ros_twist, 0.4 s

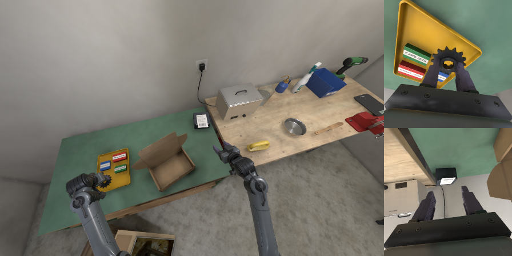R 495 -215 187, 78 20 -59, -24 97 0, 58. L 427 481 80, 24 14 -96, -50 86 0, 37. Base. Camera 227 -10 875, 51 -8 -86, -15 -99 0

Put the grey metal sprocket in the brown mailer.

right_twist: {linear: {x: 0.000, y: 0.000, z: 0.000}, angular: {x: 0.00, y: 0.00, z: 0.00}}
right_gripper: {position: 0.058}
left_twist: {linear: {x: -0.005, y: -0.007, z: 0.005}, angular: {x: 0.00, y: 0.00, z: 0.00}}
left_gripper: {position: 0.031}
cmd_vel: {linear: {x: 0.000, y: 0.000}, angular: {z: 0.000}}
